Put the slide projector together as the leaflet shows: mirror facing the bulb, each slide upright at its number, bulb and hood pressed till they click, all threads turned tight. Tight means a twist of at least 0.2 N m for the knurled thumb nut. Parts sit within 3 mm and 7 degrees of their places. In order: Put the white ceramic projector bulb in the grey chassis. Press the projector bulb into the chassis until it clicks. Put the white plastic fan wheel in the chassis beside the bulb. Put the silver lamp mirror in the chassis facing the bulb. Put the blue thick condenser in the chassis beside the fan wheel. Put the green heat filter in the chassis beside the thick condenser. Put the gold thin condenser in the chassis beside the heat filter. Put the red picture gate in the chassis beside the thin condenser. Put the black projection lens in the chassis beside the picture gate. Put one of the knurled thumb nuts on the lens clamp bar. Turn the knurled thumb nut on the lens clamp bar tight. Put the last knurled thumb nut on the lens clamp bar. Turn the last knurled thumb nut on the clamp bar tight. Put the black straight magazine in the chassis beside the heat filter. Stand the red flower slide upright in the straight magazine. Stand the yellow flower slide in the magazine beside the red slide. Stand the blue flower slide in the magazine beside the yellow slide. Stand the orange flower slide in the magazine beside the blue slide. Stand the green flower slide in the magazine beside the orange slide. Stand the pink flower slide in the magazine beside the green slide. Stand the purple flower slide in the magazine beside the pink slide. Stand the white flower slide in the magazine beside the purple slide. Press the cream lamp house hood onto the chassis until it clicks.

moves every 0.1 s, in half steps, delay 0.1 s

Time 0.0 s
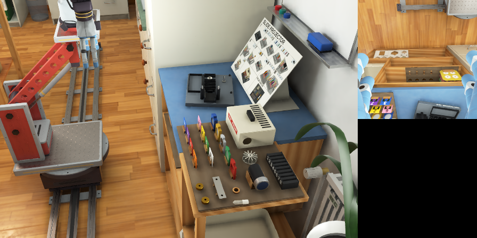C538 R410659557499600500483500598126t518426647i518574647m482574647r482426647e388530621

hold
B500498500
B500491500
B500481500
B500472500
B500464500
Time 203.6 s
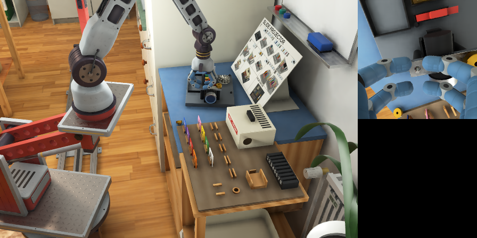C538 R521709579500600500599500486012t518486630i518514630m482514630r482486630e468571559

R500500500500388500500
R500500500500388500500
R500500500500388500500
R500500500500388500500
R500500500500388498500
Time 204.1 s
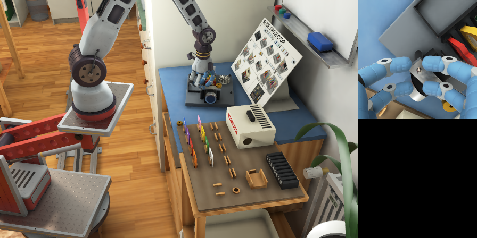C538 R521709579500600500553500585012t518486630i518514630m482514630r482486630e468571558

R500500500500388498500
R500500500498386500500
R500500500498386500500
R500500500500388498500
R500500500500388498500
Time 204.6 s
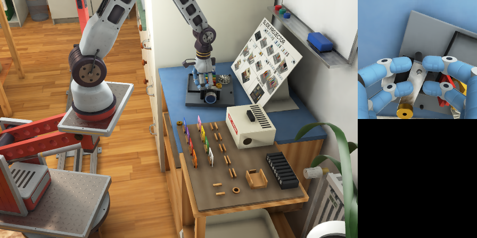C538 R521709579499600500462500593012t518486630i518514630m482514630r482486630e468571559

R500500500500388500500
R500500500500388500500
R500500500500388500500
R500500500500396500500
R500500500500434500500
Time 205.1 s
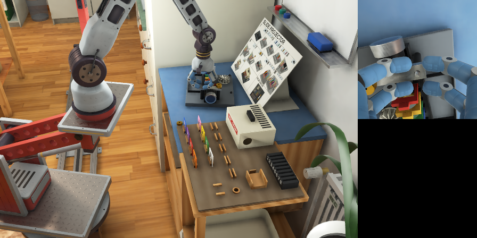C538 R521709579500600500401500514012t518486630i518514630m482514630r482486630e468571559

R500500500500476498500
hold
R500500500500500500500
hold
hold
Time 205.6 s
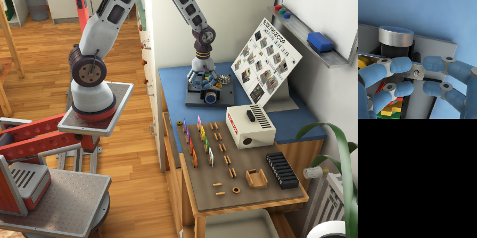C538 R521709579500600500401500484012t518486630i518514630m482514630r482486630e468571559

R500500500500506500500t500502500i500498500m500499500r500502500
R500500500500512500500t500505500i500495500m500495500r500505500
R500500500500514500500
R500500500500514500500t500504500i500495500m500495500r500505500
R500500500500514500500t500504500i500495500m500495500r500505500
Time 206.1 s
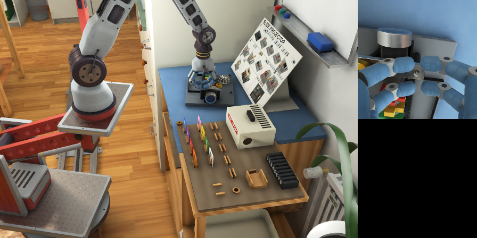C538 R521709579500600500400500491005t518490630i518510631m482511630r482490631e468571559

R500500500500522500500i500495500m500495500r500505500
R500500500500556500500t500504500m500496500
R500500500500594500500t500501499i500497498m500497498r500503498
R500500500500614502500t500502498i500496497m500496497r500504497
R500500500500618502500i500495497r500505497
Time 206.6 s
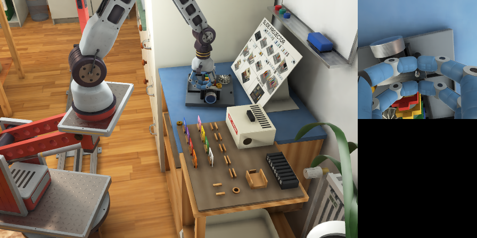C538 R521709579500600500406500534000t518494631i518507631m482507631r482494631e468571559

R500500500500618500500m500496498
R500500500500618500500r500504498
R500502500500618500500
R500502500500618500500
R500500500502618502500i500497498m500497498
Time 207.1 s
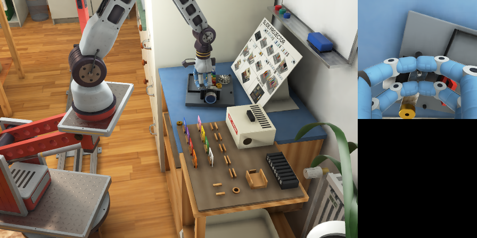C538 R521709579500600500488500599000t518493630i518506630m482507630r482494631e468571559

R500500500502618502500
R500500500500618500500r500503498
R500500500500618500500
R500500500500618500500
R500500500500618502500t500501499
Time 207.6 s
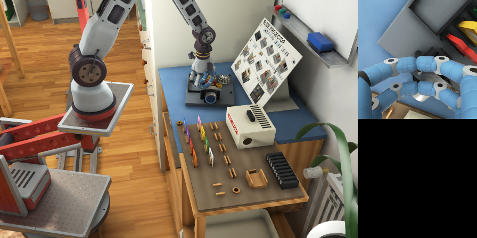C538 R521710579500600500583500556000t518493630i518506630m482507630r482494630e468571559

R500500500500618502500
R500500500500618500500
R500500500500618500500m500498498
R500500500500618500500r500502498
R500500500500618500500
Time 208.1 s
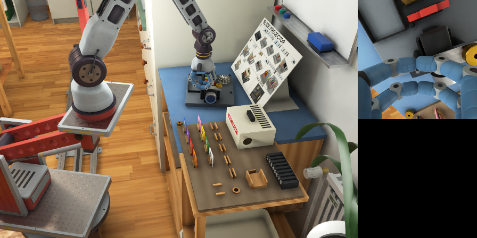C538 R521710579500600500587500451000t518493630i518506630m482507630r482494630e468571559

R500500500500616500500i500498499m500498499
R500500500500616500500
R500500500500618500500
R500500500502618500500
R500500500502618500500
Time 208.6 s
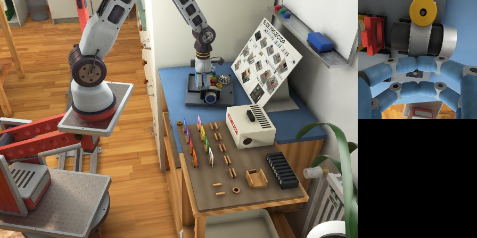C538 R521710579500600499497499400000t518493630i518506630m482507630r482494630e468571559

R500500500500618502500
R500500500500610502500
R500500500500570500500
hold
R500500500500504500500r500502499
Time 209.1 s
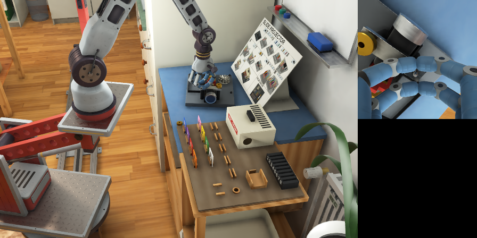C538 R521710579500600500416500446000t518493630i518506630m482507630r482494630e468571559

hold
R500500500500492500500t500501499
R500500500500452500500t500499500i500501499m500501500r500499500
R500500500500412500500t500494500i500506500m500505500r500494500
R500500500500392500500t500492501i500509501m500508501r500491501
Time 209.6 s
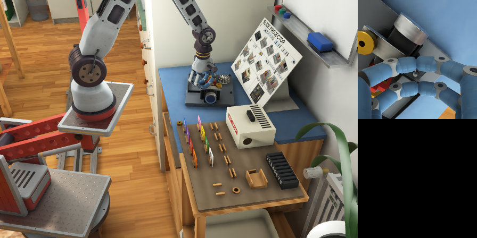C538 R521710579500600500431500428000t518492630i518507630m482508630r482493630e468571558

R500500500500388498500i500508501m500507501
R500500500500388498500
R500500500500388498500
R500500500500386500500t501500500
R500500500498386500500i500499500m500499500
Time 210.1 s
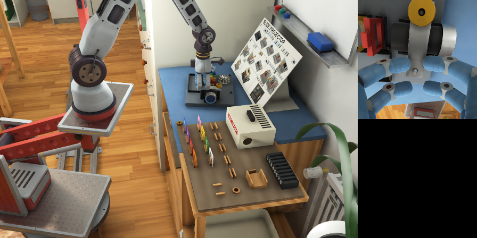C538 R521710579500600500517500401015t518485631i518515631m482515631r482485631e468571558

R500500500500388498500t500501500r500501500
R500500500500388500500
R500500500500388500500
R500500500500388500500
R500500500500388498500
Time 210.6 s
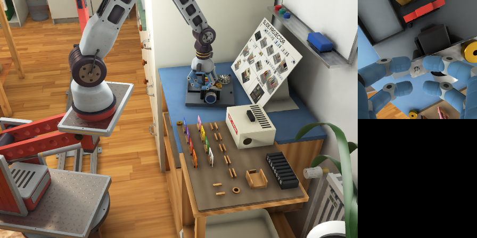C538 R521710579500600500597500476013t518485631i518514631m482514631r482486631e468571558

R500500500500388498500
R500500500500388500500
R500500500500388500500
R500500500500386500500
R500500500500386500500
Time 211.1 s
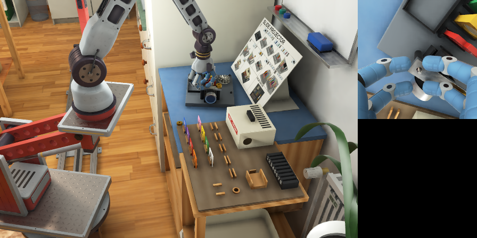C538 R521710579500600501577500564013t518485631i518514631m482514631r482486631e468571558

R500500500500388498500
R500500500500388498500
R500500500498388498500
R500502500498388500500
R500500500500388500500
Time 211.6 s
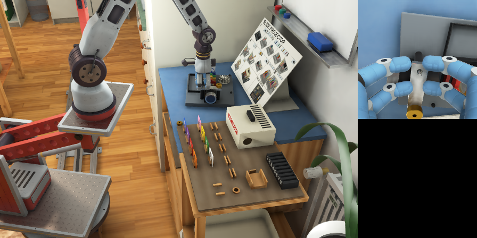C538 R521710579500600500483500598013t518485631i518514631m482514631r482486631e468571558

R500500500500388500500
R500500500500388498500
R500500500500386498500
R500500500500386500500
R500500500500396500500
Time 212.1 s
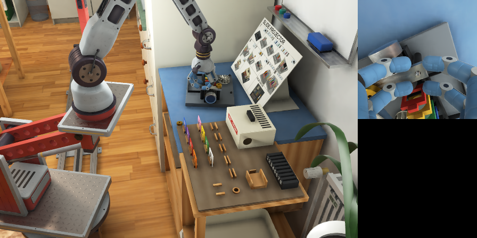C538 R521710579500600500403500524013t518485631i518514631m482514631r482486631e468572559

R500500500500434500500
hold
hold
hold
R500500500500506500500t500504500i500496500m500496500r500504500
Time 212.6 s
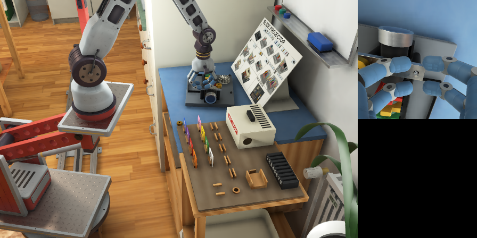C538 R521710579500600500401500484013t518485631i518514631m482514631r482486631e468572559

R500500500500512500500t500505500i500495500m500495500r500505500
R500500500500514500500t500505500i500495500m500495500r500505500
R500500500500514500500t500504500i500494500m500495500r500505500
R500500500500514500500t500504500i500495500m500495500r500505500
R500500500500522500500t500504500i500495500m500495500r500505500
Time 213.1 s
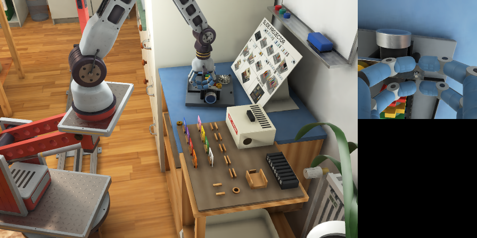C538 R521710579500600500400500495000t518492631i518508631m482508631r482492631e468572559

R500500500500556500500t500501499i500498499m500498499r500502499
R500500500500594500500t500502498i500495497m500496497r500505497
R500500500500614500500t500503498m500495497
R500500500500618502500
R500500500500618502500
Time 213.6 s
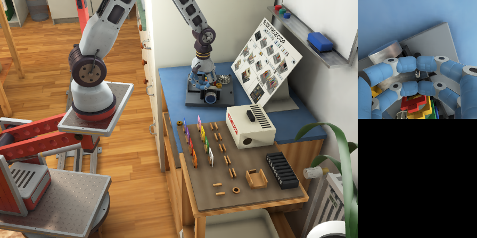C538 R521710579500600500422500563000t518493631i518506631m482506631r482494631e468571559

R500500500500618500500m500496498
R500500500500618500500
R500500500500618502500
R500500500500618502500t500502498r500504498
R500500500500618500500m500497498
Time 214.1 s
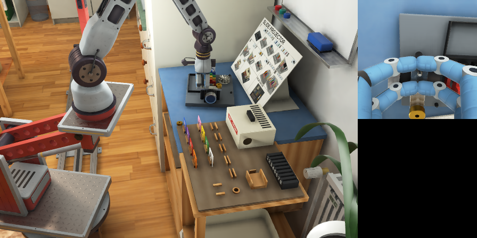C538 R521710579500600500510500600000t518493631i518506631m482506631r482494631e468572559

R500500500500618500500t500501498r500503498
R500500500500618500500i500497498
R500500500500618500500
R500502500502618500500
R500502500502618500500
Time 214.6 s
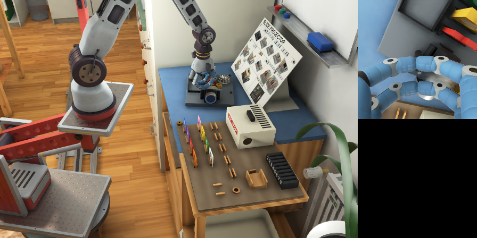C538 R521710579500600500593500537000t518493630i518505630m482506631r482494631e468571559

R500500500500618502500
R500500500500618502500m500498498
R500500500500618500500
R500500500500618500500r500502498
R500500500500618500500t500501499
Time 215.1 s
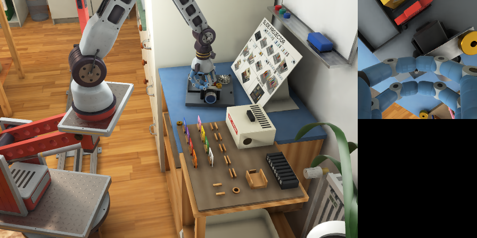C538 R521710579500600500575500434000t518493630i518505630m482507630r482494631e468572559

R500500500500618500500
R500500500500618500500
R500500500500618502500
R500500500500618502500
R500500500500618500500i500498499
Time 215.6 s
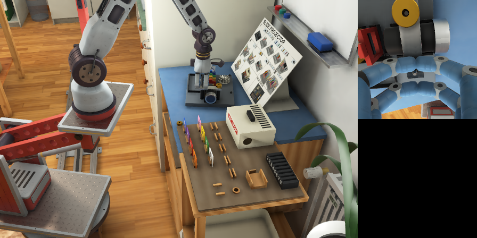C538 R521710579500600500465500406000t518492630i518505630m482507630r482494630e468572559

R500500500500610500500
R500500500500570500500
R500500500500526500500
hold
hold
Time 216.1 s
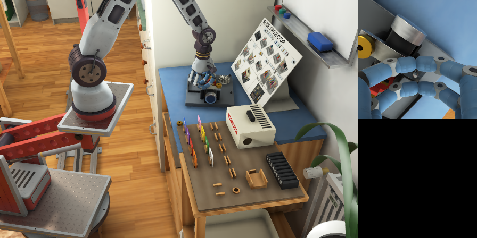C538 R521710579500600500416500446000t518492630i518505630m482507630r482494630e468572559

R500500500500452500500t500501499i500499499m500499499r500501499
R500500500500402500500t500497500i500504500m500503500r500497500
R500500500500384500500t500493500i500509500m500508500r500492500
R500500500500384498500t500493501i500510501m500509501r500491501
R500500500500382498500m500506501
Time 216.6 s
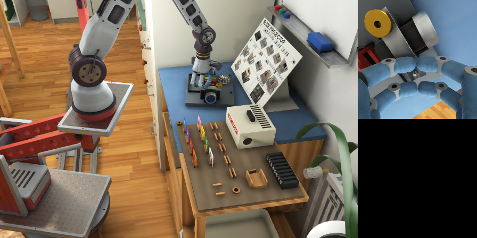C538 R521710579500600500458500409004t518489630i518509630m482509630r482491630e468572559

R500500500500382500500i500503500r500497500
R500500500500384500500
R500500500500384500500
R500500500500382498500t500501500r500501500
R500500500500382498500i500499500m500499500
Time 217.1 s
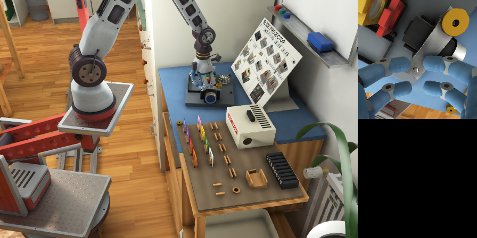C538 R521710579500600500561500420015t518484631i518515631m482515631r482485630e468572559

R500500500500382500500
R500500500500384500500
R500500500500384500500
R500500500500382500500
R502500500500382500500
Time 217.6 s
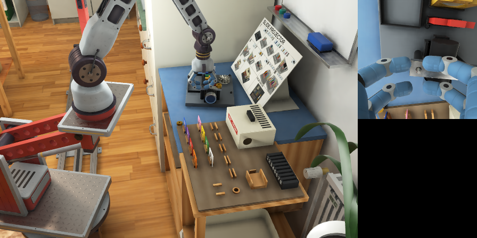C538 R521710579500600500599500517013t518485631i518514630m482514631r482485630e468571558

R500500500500382498500
R500500500500384498500
R500500500500384498500
R500500500500382500500
R500500500498382500500
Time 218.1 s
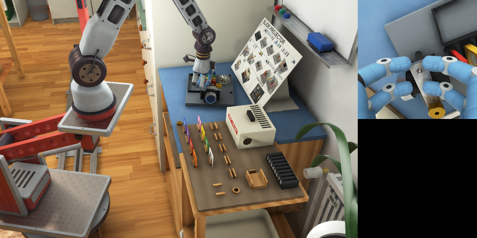C538 R522710579500600501530499595013t518485631i518514630m482514630r482486630e468572558

R500500500498384498500
R500500500500384498500
R500500500500382500500
R500500500500382500500
R500500500500382500500
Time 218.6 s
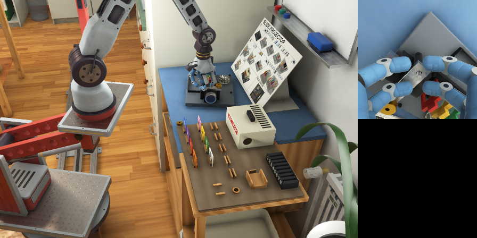C538 R521710579500600500429500571013t518485631i518514630m482514630r482486630e468572559

R500500500500392498500
R500500500500432498500
R500500500500474500500
hold
R500500500
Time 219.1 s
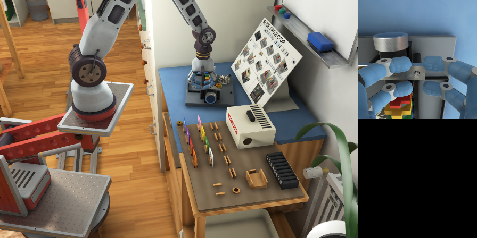C538 R521710579500600500400500504013t518485631i518514630m482514630r482486630e468572559

R498500500500502500500t500502499i500498500m500498500r500501500
R500500500500506500500t500505499i500495500m500495500r500505500
R500500500500512500500t500505500
R500500500500514500500i500495500m500495500r500505500
R500500500500514500500t500503500i500495500m500495500r500505500
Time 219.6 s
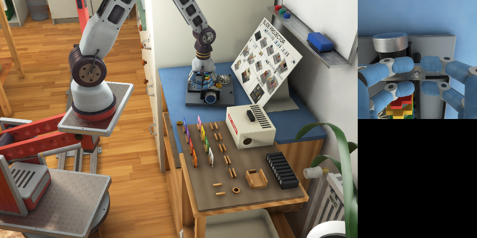C538 R521710579500600500400500508005t518490630i518511631m482511631r482489630e468572559

R500500500500514500500t500504500i500495500m500495500r500505500
R500500500500520500500i500496500m500496500r500505500
R500500500500556500500t500499500i500499500m500499500r500501500
R500500500500592500500t500502499i500496498m500495498r500504498
R500500500500610502500t500502498i500495497m500495497
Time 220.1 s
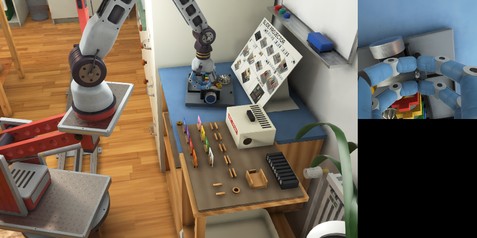C538 R521710579500600500409500542000t518492631i518506631m482507632r482493631e468572559

R500500500500614502500t500505497i500493496m500492495r500507496
R500500500500614500500t500502499i500496498m500496498r500504498
R500500500500614500500m500496498r500504498
R500500500500614502500
R500500500500614502500i500497498m500497498r500503498
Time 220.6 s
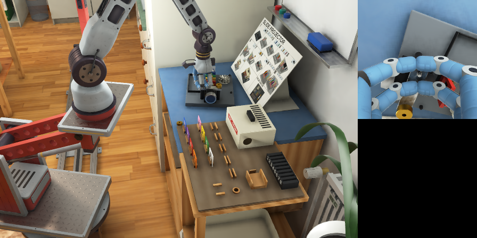C538 R521710579500600500492500600000t518493631i518505631m482506631r482494631e468572559

R500500500500614500500
R500500500500614500500
R500500500500614500500
R500500500500614500500t500501499i500497498
R500500500502614500500m500497498r500503498
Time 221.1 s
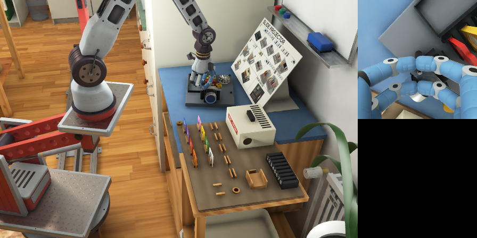C538 R521710579500600500577500564000t518493631i518505631m482506631r482493631e468572559

R500500500502614500500
R500500500500614502500i500498498
R500500500500614502500
R500500500500614500500m500498498r500502498
R500500500500614500500
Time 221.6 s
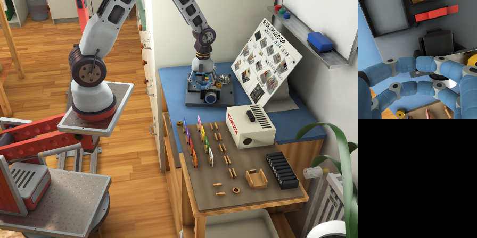C538 R521710579500600500593500464000t518492630i518505630m482506631r482493631e468572559

R500502500500614500500
R500500500500614500500
R500500500500612500500
R500500500500614500500
R500500500500614502500
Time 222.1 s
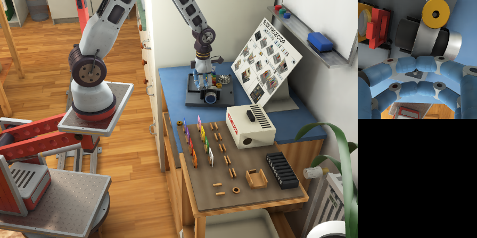C538 R521710579500600500515500401000t518493630i518505630m482506630r482493630e468572559

R500500500502614502500
R500500500500614500500
R500500500500606500500
R500500502500566500500
R500500500500524500500
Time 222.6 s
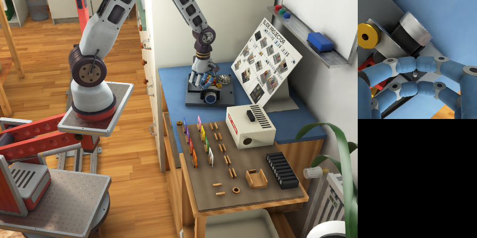C538 R522710579500600500418500443000t518493630i518505630m482506630r482493630e468572559

hold
hold
R500500500500494500500i500498499m500498499r500502499
R500500500500488500500t500496500i500503500m500504500r500496500
R500500500500486500500t500488501i500514501m500514501r500486501
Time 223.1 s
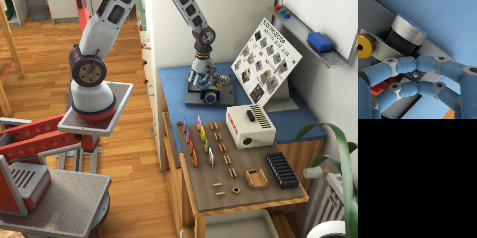C538 R521710579500600500417500445000t518493630i518505630m482506630r482493630e468572559

R500500500500480500500t500482502i500520501m500520501r500481501
R500500500500450500500i500517500r500484500
R500500500500416500500m500510500r500491500
R500500500500400500500
R500498500500398498500t500499499m500501499r500499500
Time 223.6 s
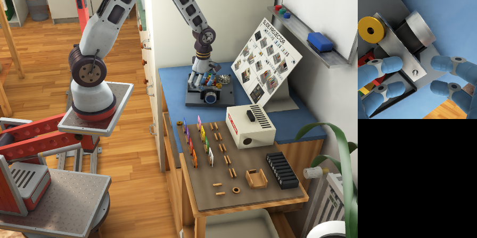C538 R521710579500600500444500417035t518474632i518525631m482525631r482474630e468572559

R500498500500398498500t500500498
R500498500500396500500
R500500500500396500500t500501499i500499500m500499500r500501500
R500500500500398498500
R500498500500398498500
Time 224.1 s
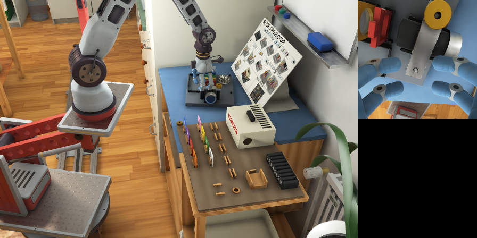C538 R521710579500600500536500407036t518474630i518526630m482526630r482474631e468571559

R500498500500396500500
R500498500500396500500
R500500500500398500500
R500500500500398498500
R502500498500404498500
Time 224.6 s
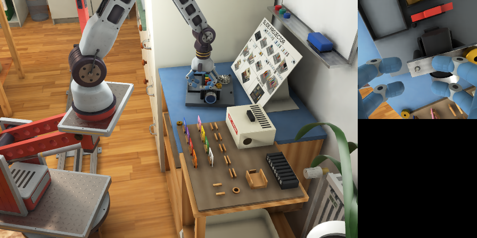C538 R521709579500600500599500485035t518474630i518525630m482526630r482474631e468571558

R502498490500440500500
R503498481500478500500
R505500479
R505500481
R502500488
